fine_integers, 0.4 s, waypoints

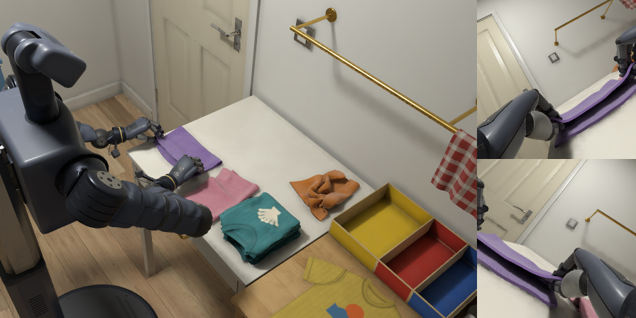R 524 108 833, 74 23 -64, 62 15 77, 0, tips 14 37 126, 20 50 125, 4 49 125, -12 47 122, -28 49 109. L 498 314 830, 75 -20 -63, -63 8 -77, 0, tips 14 -37 125, 17 -50 125, 4 -49 126, -13 -47 122, -28 -49 110. Base. Camera -139 -983 2095, 45 57 -69, 82 -57 6
52438,10751,83250,15083,19544,9475,0,1431,3745,12586,1961,5027,12541,428,4905,12515,-1222,4709,12175,-2752,4904,10920,49844,31400,83037,-15816,18858,-9628,0,1442,-3679,12545,1728,-5022,12533,362,-4914,12591,-1280,-4692,12179,-2796,-4933,10955,0,0,0

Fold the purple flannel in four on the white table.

52458,10695,83276,15081,19547,9463,0,1681,6145,11636,2007,4045,12102,450,4657,12307,-1272,5007,12225,-2848,5203,10970,49866,31404,83161,-15787,18835,-9645,0,1692,-5979,11645,1996,-3873,12078,412,-4564,12291,-1280,-5040,12230,-2843,-5231,11006,1,0,1
